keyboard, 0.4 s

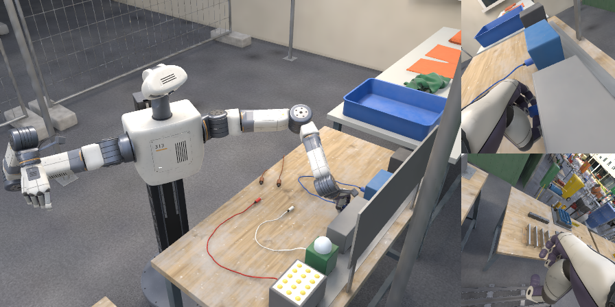R -599 868 981, 0 100 0, 42 0 -91, 20, tips 17 22 106, 17 71 108, 6 44 75, -10 40 66, -22 39 59. L 430 1188 1259, 19 97 -12, -55 0 -83, 3, tips 14 -35 104, 18 -60 107, 7 -45 63, -10 -43 56, -22 -42 51. Base. Camera 1221, -2 57 82, 100 3 0

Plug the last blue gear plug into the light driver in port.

L> d5 s6 q2 x3 thumb 1 -1 -1 index 0 0 1
